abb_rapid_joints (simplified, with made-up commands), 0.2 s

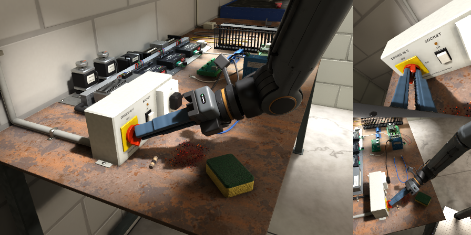R joints 2 19 138 -72 -59 69, 589 206 65, 47 80 -38, 47 -59 -66, 11. Torso joints 492. Camera 49 356 395, 81 -34 -47, -40 -92 -3
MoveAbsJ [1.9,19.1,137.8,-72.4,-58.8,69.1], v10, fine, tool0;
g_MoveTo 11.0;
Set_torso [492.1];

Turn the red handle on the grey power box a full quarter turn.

MoveAbsJ [2.8,20.3,137.0,-74.0,-61.1,78.8], v40, fine, tool0;
g_MoveTo 0.0;
